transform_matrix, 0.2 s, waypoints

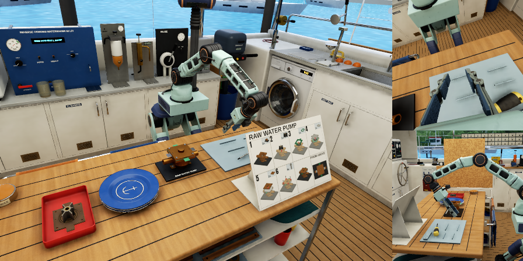R 488 60 112, -60 4 -80, 5 100 1, 48. Base. Camera 1389 -648 745, -75 43 -50, 47 88 5
matrix: -0.796 0.049 -0.603 0.488 0.033 0.999 0.037 0.060 0.604 0.009 -0.797 0.112; gripper: 0.048
base: 0.000 0.000 0.000

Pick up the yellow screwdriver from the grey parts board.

matrix: -0.716 -0.319 -0.621 0.510 -0.244 0.948 -0.205 0.089 0.653 0.005 -0.757 0.108
